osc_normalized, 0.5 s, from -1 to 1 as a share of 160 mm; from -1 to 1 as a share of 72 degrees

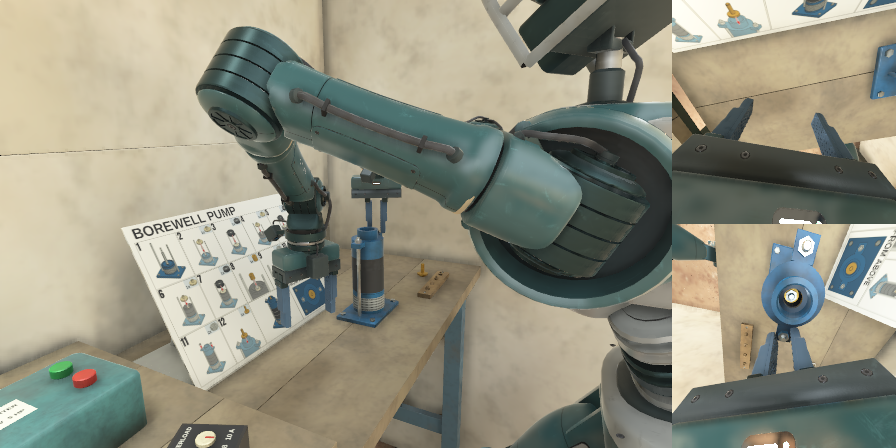R 447 -196 191, 1 -2 -100, 89 46 0, 19. L 439 94 100, 1 0 -100, -39 -92 0, 82. Base. Camera 37 639 410, 52 -83 -22, -85 -52 -3

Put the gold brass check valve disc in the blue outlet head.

[-0.006, 0.091, 0.198, 0.000, 0.000, 0.112, 0.66, 0.000, 0.000, 0.000, 0.000, 0.000, 0.000, -0.48, 0.000, 0.000, 0.000]
